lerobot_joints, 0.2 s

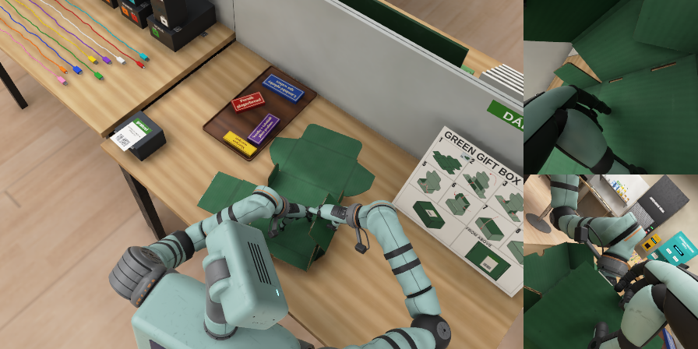R joints 60 48 -38 102 125 -73 -22, 479 -44 127, -1 34 -94, -4 94 34, 28, tips 12 12 90, 13 70 91, 5 37 63. L joints 41 16 -26 109 61 -103 37, 497 28 12, 1 -1 -100, -73 68 -2, 54, tips 15 7 102, 13 -82 106, 5 -37 62. Torso joints 187. Base. Camera -116 -202 1356, 45 26 -85, 48 -88 -1
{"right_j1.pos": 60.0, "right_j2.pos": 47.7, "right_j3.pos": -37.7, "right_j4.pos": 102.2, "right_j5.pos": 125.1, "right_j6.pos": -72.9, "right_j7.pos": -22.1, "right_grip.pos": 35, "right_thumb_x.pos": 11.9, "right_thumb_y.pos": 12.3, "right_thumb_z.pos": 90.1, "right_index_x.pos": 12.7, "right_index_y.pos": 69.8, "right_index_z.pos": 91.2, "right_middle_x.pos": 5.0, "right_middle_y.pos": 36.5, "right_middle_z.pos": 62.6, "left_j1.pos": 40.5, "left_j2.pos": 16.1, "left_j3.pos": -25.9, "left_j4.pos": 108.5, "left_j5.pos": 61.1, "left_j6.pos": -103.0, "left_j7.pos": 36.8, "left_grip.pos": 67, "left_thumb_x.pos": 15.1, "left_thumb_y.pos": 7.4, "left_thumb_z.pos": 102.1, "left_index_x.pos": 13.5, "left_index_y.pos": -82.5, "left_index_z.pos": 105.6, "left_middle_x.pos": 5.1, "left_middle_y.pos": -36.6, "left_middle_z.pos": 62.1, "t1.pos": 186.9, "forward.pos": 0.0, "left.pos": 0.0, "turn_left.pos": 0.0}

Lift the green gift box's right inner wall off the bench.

{"right_j1.pos": 56.6, "right_j2.pos": 53.2, "right_j3.pos": -34.0, "right_j4.pos": 101.6, "right_j5.pos": 132.3, "right_j6.pos": -76.9, "right_j7.pos": -26.6, "right_grip.pos": 37, "right_thumb_x.pos": 12.9, "right_thumb_y.pos": 9.7, "right_thumb_z.pos": 90.6, "right_index_x.pos": 13.3, "right_index_y.pos": 69.4, "right_index_z.pos": 91.4, "right_middle_x.pos": 5.0, "right_middle_y.pos": 36.2, "right_middle_z.pos": 63.2, "left_j1.pos": 40.1, "left_j2.pos": 16.0, "left_j3.pos": -26.3, "left_j4.pos": 107.7, "left_j5.pos": 60.7, "left_j6.pos": -102.6, "left_j7.pos": 36.2, "left_grip.pos": 49, "left_thumb_x.pos": 16.0, "left_thumb_y.pos": 5.5, "left_thumb_z.pos": 102.4, "left_index_x.pos": 15.0, "left_index_y.pos": -73.2, "left_index_z.pos": 107.3, "left_middle_x.pos": 5.2, "left_middle_y.pos": -36.6, "left_middle_z.pos": 62.4, "t1.pos": 186.3, "forward.pos": 0.0, "left.pos": -0.1, "turn_left.pos": 0.0}
